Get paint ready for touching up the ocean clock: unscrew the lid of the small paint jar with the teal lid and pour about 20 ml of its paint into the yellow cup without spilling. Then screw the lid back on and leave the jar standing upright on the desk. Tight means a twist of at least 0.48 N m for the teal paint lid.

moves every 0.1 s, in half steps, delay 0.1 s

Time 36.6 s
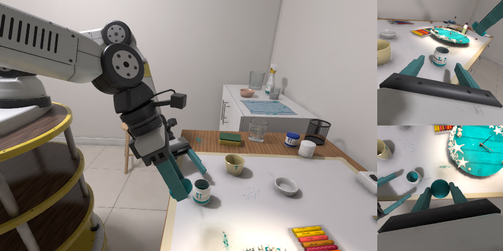C525 R497574329541591492512486402051e397484291 L506597362551529419416500446085e436500447

L527520450
L527514457500498500500
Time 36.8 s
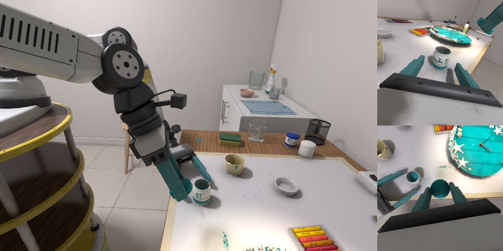C525 R497574329541591492512486402051e397484291 L509600356551529419416500446085e437505443

L521508466
L513506476
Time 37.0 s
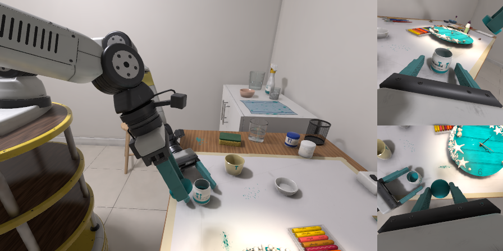C525 R497574329541591492512486402051e397484291 L512602351552529419416500446085e438509439

L507500488
hold
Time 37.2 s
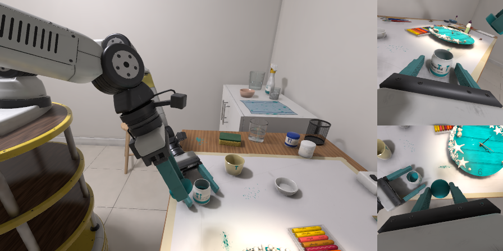C525 R497574329541591492512486402051e397484291 L514602349552529419416500446085e438511437

hold
hold
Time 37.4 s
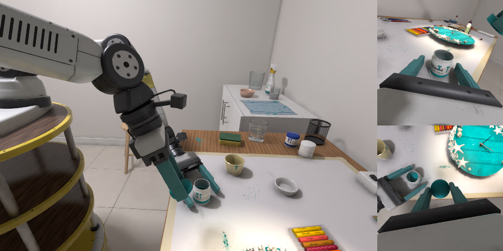C525 R497574329541591492512486402051e397484291 L514602349552529420416500446085e438511437

L497498503500500500460
L497498503500500500460
